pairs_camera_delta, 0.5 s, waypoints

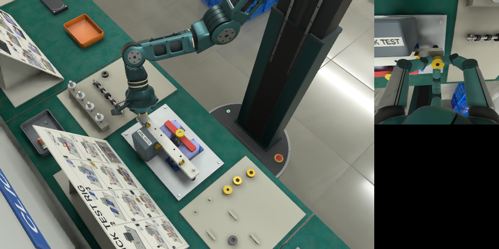R -147 -37 1126, -3 43 90, -17 -89 42, 22, tips 0 -18 152, 19 11 151, -16 10 152. Base. Camera 1051, 3 -50 -86

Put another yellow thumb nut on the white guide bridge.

position x=-2 y=+0 z=-1 rotation rx=-1.7 ry=+28.9 rz=+51.8 grip=-15 thumb thumb_x=+0 thumb_y=+13 thumb_z=-6 index index_x=-18 index_y=-11 index_z=-10 middle middle_x=+17 middle_y=-8 middle_z=-9 | base forward=+0 left=+0 turn_left=+0.0
